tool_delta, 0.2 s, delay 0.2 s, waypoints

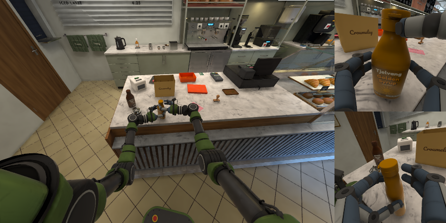R -34 550 656, -70 17 69, 71 8 70, 43, tips 0 -31 145, 12 30 146, -12 30 146. L -52 615 667, 58 9 81, 81 0 -58, 66, tips 0 42 145, 12 -41 146, -12 -41 146. Camera 717, 0 69 72, 100 0 0

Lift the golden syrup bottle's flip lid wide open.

R502498510500499501498t500500501i500499500m500499500 L501501499501501500485t500471494i500524496m500524496
